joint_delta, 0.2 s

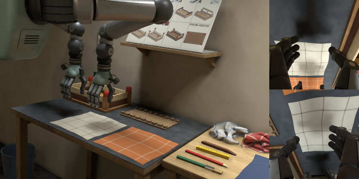R joints 97 42 -116 125 -69 -10 1, 410 -189 111, 3 0 -100, -98 18 -3, 74, tips 0 -47 145, 23 45 147, 0 45 147, -23 45 146. L joints 93 10 -109 103 -72 -4 -7, 443 -2 108, 4 0 -100, 98 -18 4, 74, tips 0 47 145, 23 -45 147, 0 -45 147, -23 -45 147. Torso joints 790. Base. Camera -612 -873 480, 86 44 -24, 48 -88 9

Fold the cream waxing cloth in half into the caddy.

R483540483511510484470501t500500500i500500500m500500500r500500500 L477463498476502499515501t500500500i500500500m500500500r500500500 B500500500
